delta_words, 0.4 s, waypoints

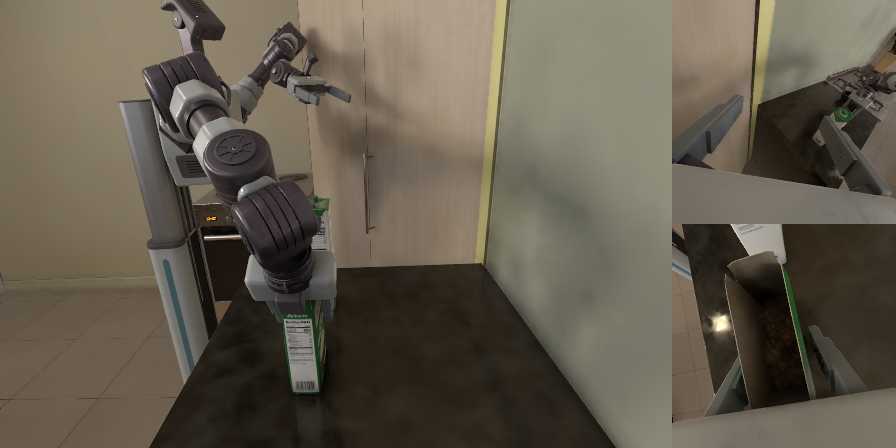R -68 325 477, 2 87 50, 100 0 -5, 61. L -14 31 1062, 62 32 -71, -75 -1 -66, 104. Camera 1331, -2 35 94, 100 6 0

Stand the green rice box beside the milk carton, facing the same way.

R left 1 up 7 near 2 tipaway 0 open 16 L left 1 away 1 tipaway 0
